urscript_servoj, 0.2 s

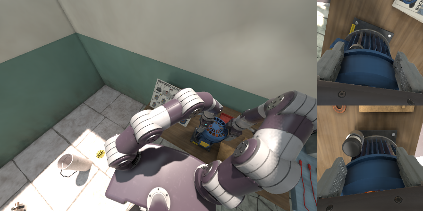R joints 27 21 36 98 0 25 -112, 380 -352 224, 1 -1 -100, -100 8 -1, 81. L joints -48 50 15 70 0 46 -46, 393 -181 222, -1 1 -100, 100 -7 -1, 81. Torso joints 849. Base. Camera 12 17 914, 55 16 -82, 27 -96 0
servoj([0.4684, 0.3587, 0.6335, 1.7082, -0.0042, 0.4286, -1.9547]) # right
rq_move(35) # right
servoj([-0.8379, 0.8685, 0.2576, 1.2213, 0.0010, 0.8009, -0.8037]) # left
rq_move(36) # left
set_torso([0.849])
set_base([0.000, 0.000, 0.0000])

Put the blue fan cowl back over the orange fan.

servoj([0.4555, 0.3639, 0.6351, 1.7072, -0.0034, 0.4322, -1.9381]) # right
rq_move(37) # right
servoj([-0.8485, 0.8721, 0.2551, 1.2143, -0.0040, 0.7951, -0.8097]) # left
rq_move(38) # left
set_base([0.000, 0.000, -0.0001])
